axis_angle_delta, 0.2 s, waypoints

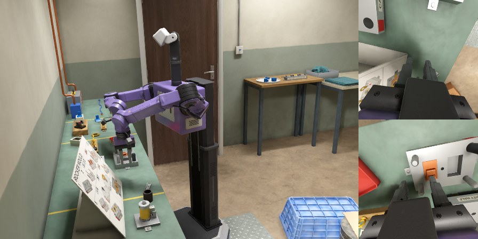R 412 -36 85, 0 1 -100, 24 97 1, 50. L 489 240 103, 0 0 -100, -97 24 0, 28. Base. Camera 934 1604 755, -46 -83 -31, -87 49 -4

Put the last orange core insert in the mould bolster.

right position: -2.0 -6.5 0.6; rotation: -0.49 0.86 -0.16 0.3; gripper: 5.0
left position: 0.0 -0.1 0.1; rotation: 0.87 -0.50 0.05 0.1
